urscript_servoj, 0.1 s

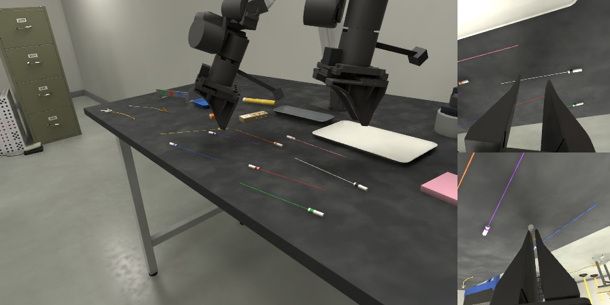R joints 7 19 99 40 104 31, 463 -272 902, 38 -20 -90, 45 89 0, 5. L joints 52 29 72 69 96 30, 305 -22 947, 18 -7 -98, 36 93 0, 31. Camera 767 356 1142, -40 -82 -41, -88 47 -8
servoj([0.1164, 0.3237, 1.7364, 0.7047, 1.8136, 0.5378]) # right
rq_move(237) # right
servoj([0.9078, 0.5145, 1.2544, 1.2094, 1.6695, 0.5296]) # left
rq_move(151) # left

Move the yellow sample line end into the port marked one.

servoj([0.1118, 0.2992, 1.7718, 0.6517, 1.7284, 0.3309]) # right
rq_move(241) # right
servoj([0.9073, 0.5041, 1.3047, 1.1227, 1.6739, 0.4220]) # left
